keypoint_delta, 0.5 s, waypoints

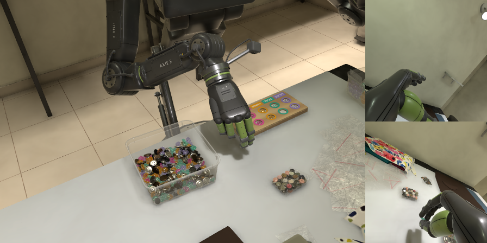R 92 543 600, 18 97 -13, 19 -17 -97, 2, tips 15 39 124, 24 56 126, 6 57 126, -10 42 57, -22 41 52. L 293 212 619, -79 12 -60, -57 22 79, 96, tips 15 12 123, 21 -106 124, 4 -106 125, -13 -107 122, -28 -104 102. Camera 602, -5 62 78, 100 9 0

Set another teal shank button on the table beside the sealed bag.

R561519486465502524449509532t500507498i499496499m500496498r500500500l500500500 L501500500500501500499500500
